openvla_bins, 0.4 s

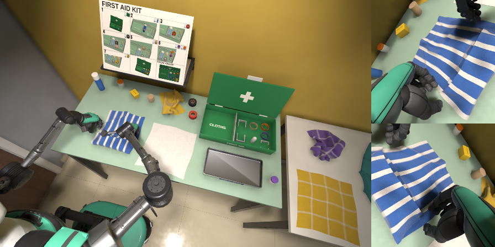R -307 82 1035, -1 66 75, -20 -74 65, 26, tips 15 26 124, 21 67 126, 4 67 125, -13 68 122, -28 70 109. L -511 33 1048, -19 61 77, -59 56 -59, 26, tips 15 -26 124, 21 -68 125, 4 -68 126, -13 -68 122, -27 -70 109. Base. Camera 1019, 5 -48 -87

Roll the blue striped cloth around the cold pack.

129 125 125 128 128 129 70 128 128 128 128 128 128 128 128 128 128 128 128 128 128 128 128 125 126 129 128 127 70 128 128 128 128 128 128 128 128 128 128 128 128 128 128 128 128 128 128
